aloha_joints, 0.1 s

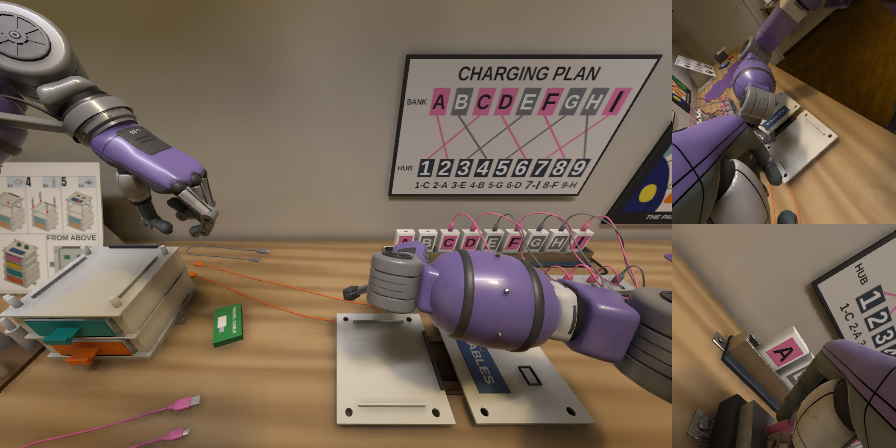R joints 101 36 -84 112 13 -105 72, 576 -171 59, 22 -46 -86, 94 -16 32, 2, tips 14 35 124, 16 61 125, 6 43 75, -10 40 67. L joints 130 58 -73 94 128 -92 -54, 463 203 254, 0 0 -100, 16 99 0, 15, tips 17 -26 107, 17 -68 108, 6 -44 74, -10 -40 66. Torso joints 341. Base. Head 0 33. Camera 199 0 442, 84 0 -54, 0 -100 0
[2.263, 1.015, -1.279, 1.646, 2.227, -1.608, -0.950, 0.16, 0.017, -0.026, 0.107, 0.017, -0.068, 0.108, 0.006, -0.044, 0.074, -0.010, -0.040, 0.066, 1.763, 0.621, -1.470, 1.955, 0.219, -1.835, 1.255, 0.02, 0.014, 0.035, 0.124, 0.016, 0.061, 0.125, 0.006, 0.043, 0.075, -0.010, 0.040, 0.067, 0.341, 0.000, 0.000, 0.000, -0.001, 0.571]

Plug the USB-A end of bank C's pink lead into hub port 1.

[2.262, 1.014, -1.280, 1.643, 2.226, -1.609, -0.951, 0.15, 0.017, -0.026, 0.107, 0.017, -0.068, 0.108, 0.006, -0.044, 0.074, -0.010, -0.040, 0.065, 1.761, 0.621, -1.471, 1.950, 0.221, -1.830, 1.255, 0.12, 0.017, 0.025, 0.125, 0.015, 0.064, 0.125, 0.006, 0.044, 0.077, -0.010, 0.041, 0.069, 0.341, 0.000, 0.000, 0.000, -0.001, 0.571]
